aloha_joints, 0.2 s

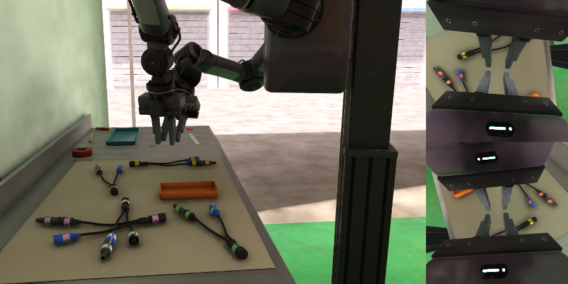R joints 40 42 -51 118 -69 -12 57, 390 5 916, 4 66 -75, 100 -6 0, 29. L joints 110 27 -119 117 -55 7 -95, 392 41 914, 0 -18 -98, -100 6 -1, 29. Torso joints 728. Base. Camera 39 1026 1136, 22 -95 -22, -97 -22 0
[1.912, 0.478, -2.072, 2.047, -0.957, 0.128, -1.660, 0.26, 0.694, 0.734, -0.888, 2.061, -1.199, -0.204, 0.991, 0.26, 0.728, 0.000, 0.000, 0.000]

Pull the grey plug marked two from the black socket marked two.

[1.908, 0.498, -2.066, 2.041, -0.958, 0.139, -1.631, 0.26, 0.700, 0.751, -0.890, 2.078, -1.198, -0.215, 0.948, 0.26, 0.728, 0.000, 0.000, 0.000]
